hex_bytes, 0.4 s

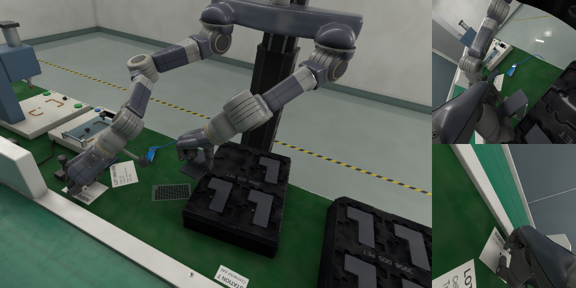R -337 560 495, -44 88 16, -45 -6 -89, 5, tips 18 32 106, 18 62 108, 7 43 74, -10 40 66, -21 40 59. L -21 448 501, -5 100 -6, 85 1 -53, 19, tips 17 -23 107, 17 -69 108, 6 -45 63, -10 -43 56, -22 -41 51. Camera 563, 5 60 80, 100 -9 0

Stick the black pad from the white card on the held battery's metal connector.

8137FD821800800800F1F800800800800800800800800800800800800800800800800800800800800800F4B800800800800800800800800800800800800800800800
